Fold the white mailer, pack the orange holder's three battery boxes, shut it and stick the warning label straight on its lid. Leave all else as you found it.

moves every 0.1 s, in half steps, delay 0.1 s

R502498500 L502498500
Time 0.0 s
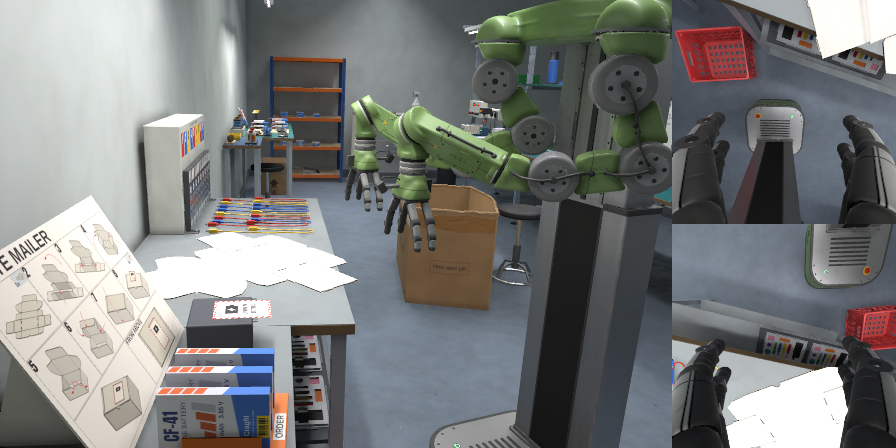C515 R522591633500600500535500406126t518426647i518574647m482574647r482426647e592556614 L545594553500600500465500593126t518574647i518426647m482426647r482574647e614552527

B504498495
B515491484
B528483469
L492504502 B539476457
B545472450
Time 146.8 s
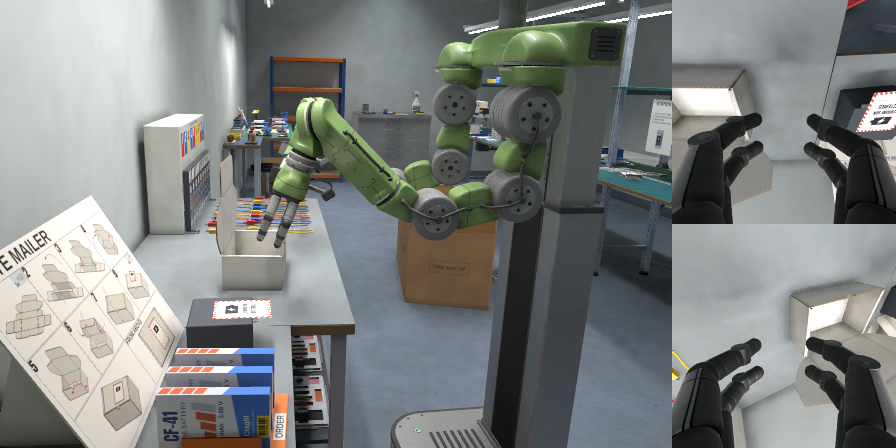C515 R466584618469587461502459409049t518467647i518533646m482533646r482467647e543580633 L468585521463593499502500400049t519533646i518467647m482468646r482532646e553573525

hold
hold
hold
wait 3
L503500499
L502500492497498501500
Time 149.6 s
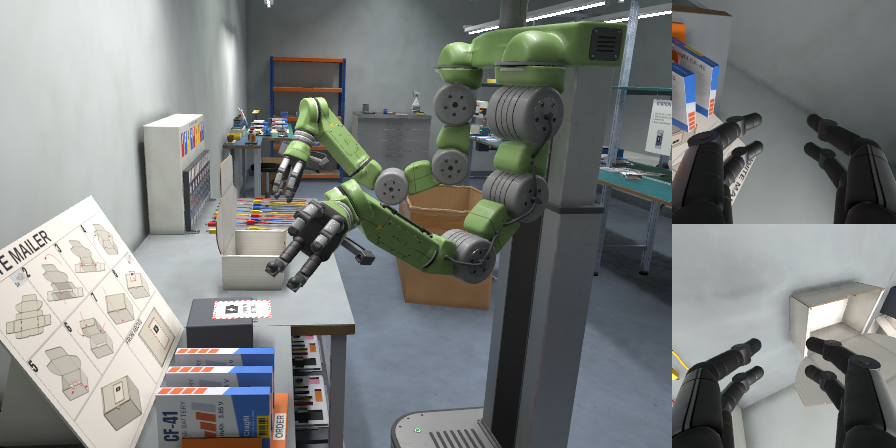C515 R466584618469587461502459409049t518467647i518533646m482533646r482467647e543580633 L487562421468502405546413483050t519533646i518467647m482467646r482533646e569592514

L511476481450522485500
L501490494455528479500
L494506504456530470500
L487516509456530462500
L481524511455528454500
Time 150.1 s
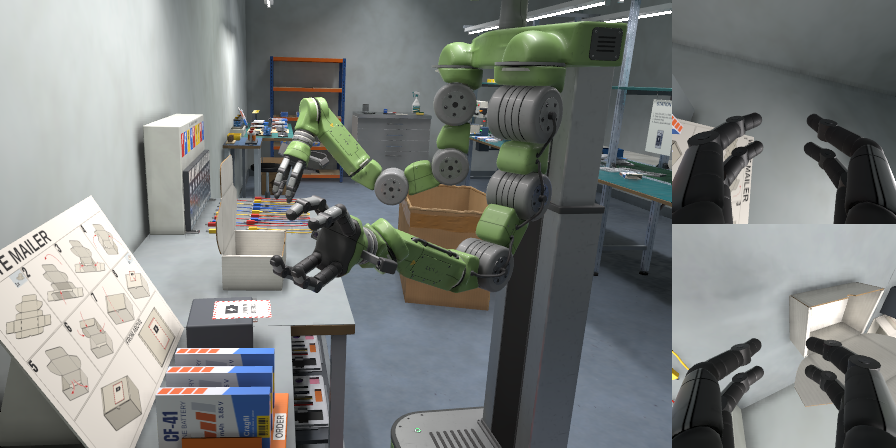C515 R466584618469587461502459409049t518467647i518533646m482533646r482467647e543580633 L487559418444473421526405514050t519533646i518467647m482467646r482533646e579597514

L482528509452526451500
L486536511452524448500e513464491
L491544514452524446500
R502500501 L494556513455524445500
L500558513453526449500
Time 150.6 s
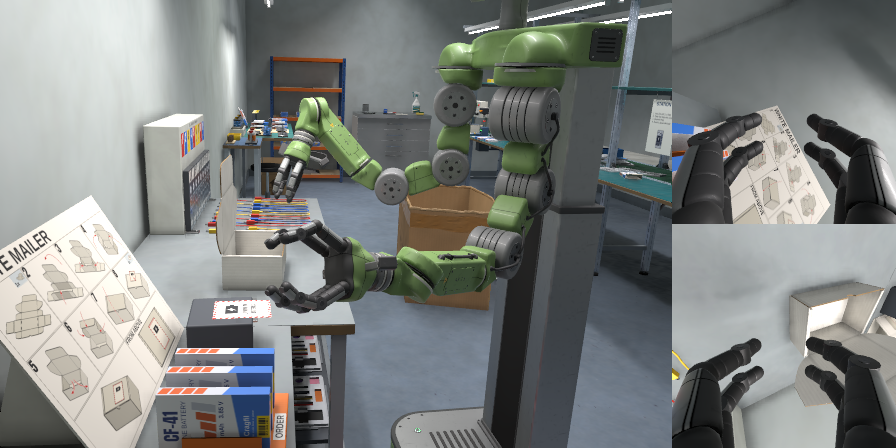C515 R466584618469587461502459409049t518467647i518533646m482533646r482467647e543580633 L482569422417478448490415552050t519533646i518467647m482467646r482533646e583590513

L507558512454526452500
L515556511454524456500
L520552509454524461500
L523552508455524463500
L525546508458524467500
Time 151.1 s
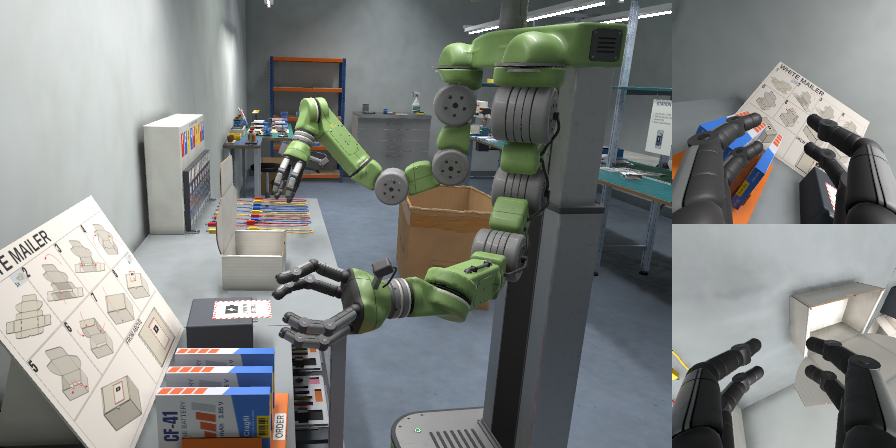C515 R466584618469587461502459409049t518467647i518533646m482533646r482467647e543580633 L485585425404498473477451584050t519533646i518467647m482467646r482533646e584590509

L528544507461524470500
L528538507465522475500
L529536505471520477500
L527530504474516481500
L524524505478514485500
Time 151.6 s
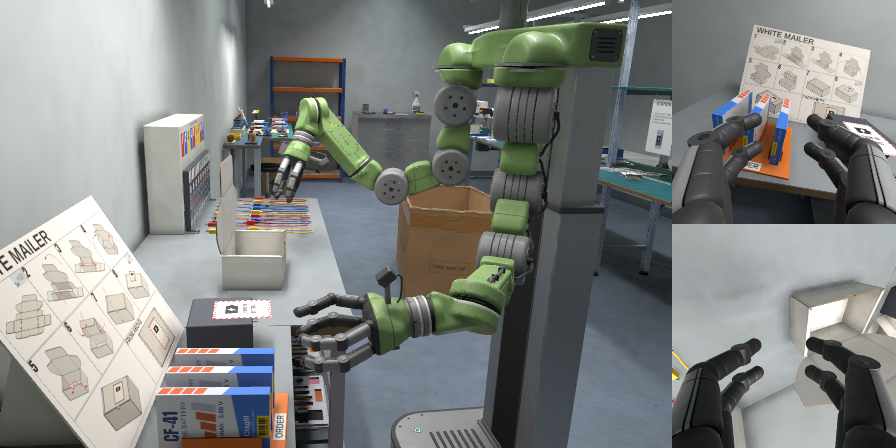C515 R466584618469587461502459409049t518467647i518533646m482533646r482467647e543580633 L492596427402516490488486598050t519533646i518467647m482467646r482533646e585590504

L521518503484512488500
L516514503487510490500
L513510502490508493500
L508504502
hold
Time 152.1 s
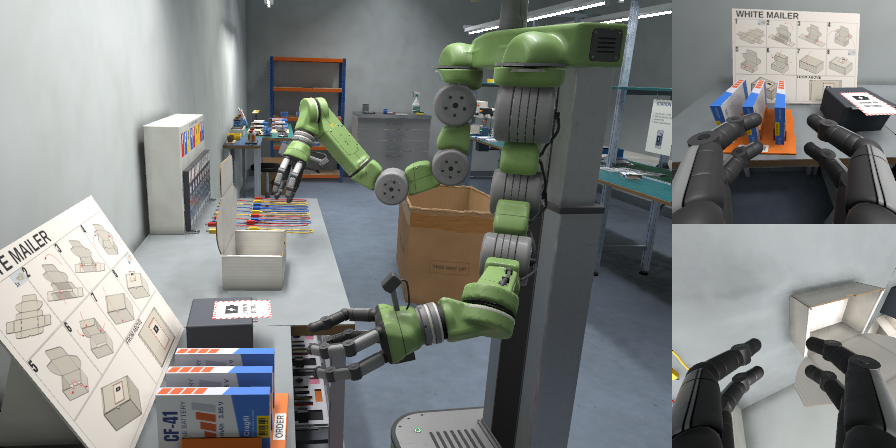C515 R466584618469587461502459409049t518467647i518533646m482533646r482467647e543580633 L496601427403524496496500600050t519533646i518467647m482467646r482533646e586589501

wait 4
L501498503
hold
L501498503
hold
hold
L485506499t500496500i500504500m500504500r500496500
L467516495500498500500t500490500i500510500m500510500r500490500
L447528490t500497500i500505500m500505500r500496500
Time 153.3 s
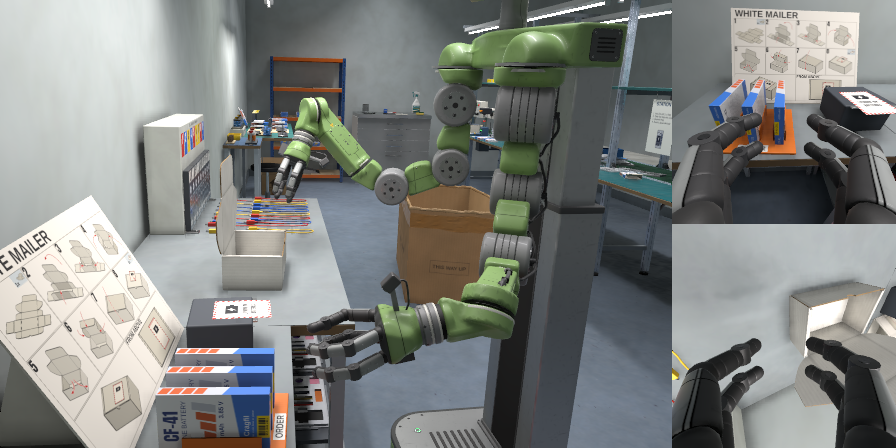C515 R466584618469587461502459409049t518467647i518533646m482533646r482467647e543580633 L494602428403524496496500600048t519532646i518468647m482468646r482532646e585589501

L435534491t500492498i500513497m500513497r500488497
L439524493t500497500i500503500m500503500r500498500
L455512496i500504499m500504499r500496499
L471502500t500492498i500511497m500511497r500489497
L481498502t500499500i500501500m500501500r500500501
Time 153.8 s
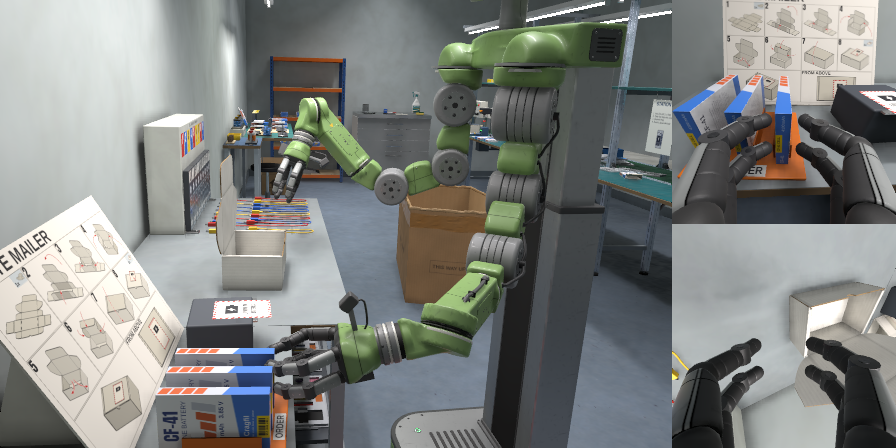C515 R466584618469587461502459409049t518467647i518533646m482533646r482467647e543580633 L480609425403524496495500600029t519523646i518478646m482478646r482522645e578588495

Lt500495499i500507499m500507499r500493499
L499500502t500504502i500493503m500493503r500506503
hold
hold
hold
